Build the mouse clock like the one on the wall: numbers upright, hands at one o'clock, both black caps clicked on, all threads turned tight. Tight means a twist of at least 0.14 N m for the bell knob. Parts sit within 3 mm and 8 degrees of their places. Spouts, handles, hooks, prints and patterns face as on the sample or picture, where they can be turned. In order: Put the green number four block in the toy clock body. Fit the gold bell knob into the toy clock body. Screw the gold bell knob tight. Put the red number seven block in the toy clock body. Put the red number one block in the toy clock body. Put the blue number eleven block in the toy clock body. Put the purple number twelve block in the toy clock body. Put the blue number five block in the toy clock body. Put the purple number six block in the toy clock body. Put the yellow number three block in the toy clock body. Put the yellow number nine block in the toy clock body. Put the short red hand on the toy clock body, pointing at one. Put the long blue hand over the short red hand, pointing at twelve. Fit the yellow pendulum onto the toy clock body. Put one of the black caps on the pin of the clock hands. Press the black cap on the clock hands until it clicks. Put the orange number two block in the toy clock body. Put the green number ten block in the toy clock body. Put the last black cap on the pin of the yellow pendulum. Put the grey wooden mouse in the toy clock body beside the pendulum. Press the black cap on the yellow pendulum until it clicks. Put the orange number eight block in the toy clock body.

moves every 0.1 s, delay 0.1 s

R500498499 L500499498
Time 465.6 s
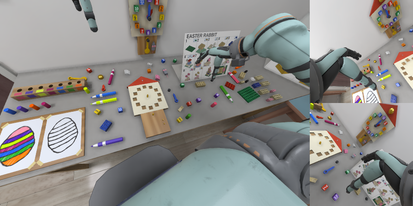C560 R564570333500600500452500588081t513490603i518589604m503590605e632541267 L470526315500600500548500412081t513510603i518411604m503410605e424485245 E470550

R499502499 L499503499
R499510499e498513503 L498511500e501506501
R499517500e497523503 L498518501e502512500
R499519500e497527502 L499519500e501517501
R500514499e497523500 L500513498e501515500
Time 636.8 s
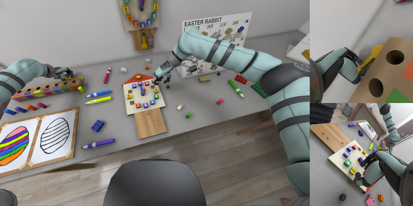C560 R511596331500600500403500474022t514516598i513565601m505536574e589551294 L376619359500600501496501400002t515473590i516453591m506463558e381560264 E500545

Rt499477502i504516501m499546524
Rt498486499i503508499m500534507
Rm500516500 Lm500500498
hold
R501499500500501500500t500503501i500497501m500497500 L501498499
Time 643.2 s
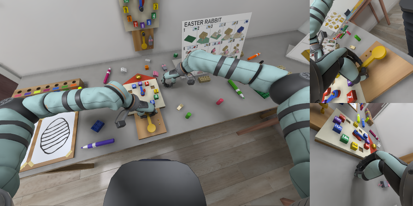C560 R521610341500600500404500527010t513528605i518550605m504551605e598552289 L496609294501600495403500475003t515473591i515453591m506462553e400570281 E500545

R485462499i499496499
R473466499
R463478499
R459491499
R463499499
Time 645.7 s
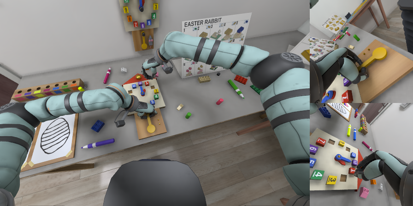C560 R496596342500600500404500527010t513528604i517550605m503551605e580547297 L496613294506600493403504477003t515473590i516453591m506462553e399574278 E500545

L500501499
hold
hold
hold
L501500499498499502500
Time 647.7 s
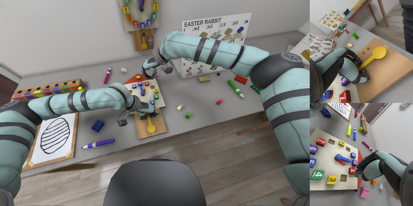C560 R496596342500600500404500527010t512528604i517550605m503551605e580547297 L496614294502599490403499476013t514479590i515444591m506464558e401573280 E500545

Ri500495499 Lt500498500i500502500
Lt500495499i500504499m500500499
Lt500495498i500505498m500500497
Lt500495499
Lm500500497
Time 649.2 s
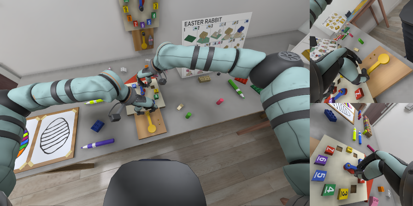C560 R489602329500600500404500527010t513528605i517550605m503551605e578547297 L491597294501600493403499475010t515477590i514444592m505464562e394558280 E500545

R494503490i500494498 L460492498504501501500
R498501494m500495498 L464499498503501501500
Rt500506498i499496499m500496499 L472502499503500501500
L482504499
L491505499
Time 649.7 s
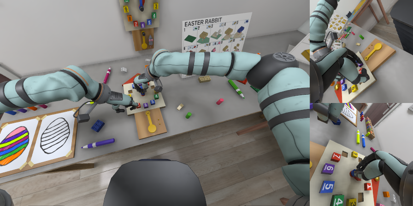C560 R487603326500600500404500527010t513528605i518550605m503551605e578547298 L473595294500600500403500476010t515477590i514444592m505464562e381552266 E500545

Rt500507498 L497503499
hold
hold
hold
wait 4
R502498499500501502500
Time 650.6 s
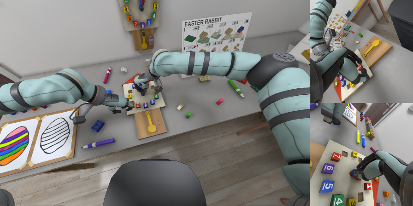C560 R487603326500600500404500527010t513528605i517550605m503551605e578547297 L471596294500600500403500476010t515477590i514444592m505464562e380552265 E500545

R502499498500501504500
R502500498500501504500
R501501498499500502500
R500502498
R500502499500500500500 L501499499
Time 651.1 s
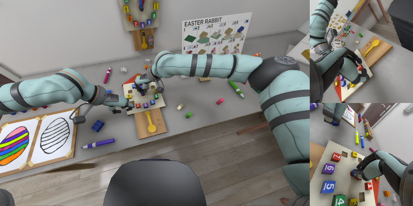C560 R487604326496600499404496527010t513528605i517550605m503551605e580549297 L471596294500600500403500476010t515477590i514444592m505464562e380552265 E500545

R501502499
R501503499
R501502499
R501500499
hold
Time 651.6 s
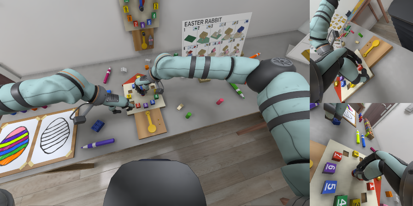C560 R487606326496600499404496528010t513528605i517550605m503551605e580550297 L471596294500600500403500476010t515477590i514444592m505464562e380552265 E500545

hold
Rt500505499i500497499m500498499
Rt500501500i500499500m500499500
Rt500499500i500501500m500501500
Rt500499500i500502500m500502500
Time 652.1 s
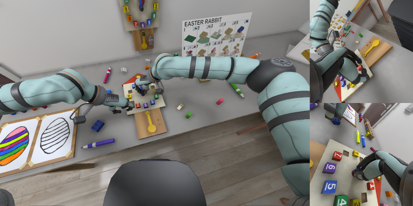C560 R487606326496600499404496528012t513527605i518550606m503552606e580550297 L471596294500600500403500476010t515477590i514444592m505464562e380552265 E500545

Rt500498500i500502500m500502500
Rt500498500i500503500m500503500
Rt500494500i500507500m500507500
Rm500505500
hold
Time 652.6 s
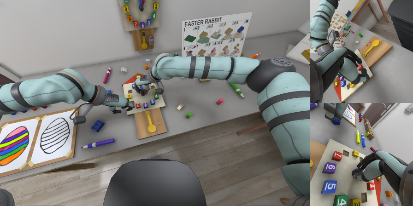C560 R487606326496600499404496528024t513522605i518557606m503558605e580550297 L471596294500600500403500476010t515477590i514444592m505464562e380552265 E500545

Rm501500500
hold
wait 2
R500496499501500498500
R499493500501500496500
R499493500
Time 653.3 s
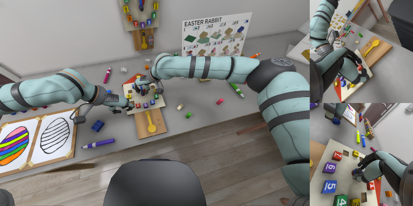C560 R487605326498600500404498527026t512520605i518559606m504558605e578549297 L471596294500600500403500476010t515477590i514444592m505464562e380552265 E500545

R500493499500500499500
R500493499
R501494499
hold
hold
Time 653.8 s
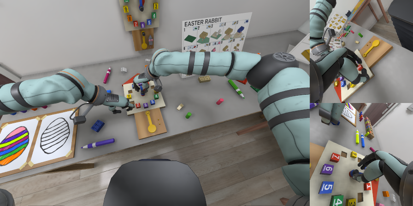C560 R487603326500600500404500528026t512520605i518559606m504558605e578547297 L471596294500600500403500476010t515477590i514444592m505464562e380552265 E500545

Rt500504500i500497500m500498500
Rt500507500i500494500m500495500
Ri500494500m500495500
Rt500506500i500494500m500494500
Rt500506500i500494500m500494500
Rt500506500i500494500m500494500
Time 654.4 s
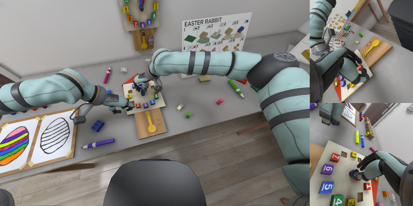C560 R487603326500600500404500528012t513528605i518552606m504552606e578547297 L471596294500600500403500476010t515477590i514444592m505464562e380552265 E500545

Rt500506500i500493500m500494500
Rt500506500i500493500m500494500
Rt500504499
R500500499t501508497i499493497m500497498
R500503499t501512496i499492497m500496498
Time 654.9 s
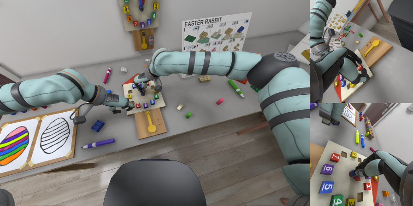C560 R487603326500600500404500528000t512535605i518543606m504544606e578547298 L471596294500600500403500476010t515477590i514444592m505464562e380552265 E500545

R501504499t502516494i499491496m500495497
R501506499t504526488i499485493m500493497
R500508499t503522491i499489495m500495498
R500509500t504525488i499487493m501495497 L500499501
R500510500t505520491i500491495m501497498 L500499501
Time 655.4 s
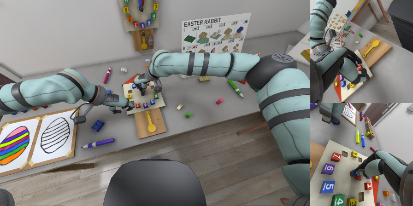C560 R487604327500600500404500528000t510535605i516539604m503540604e577548298 L471596295500600500403500476010t515477590i514444592m505464562e380553266 E500545

R500512501t504515494i500494497m500498499
R500514501t503509497i501498499m499500500
R500500501
hold
hold
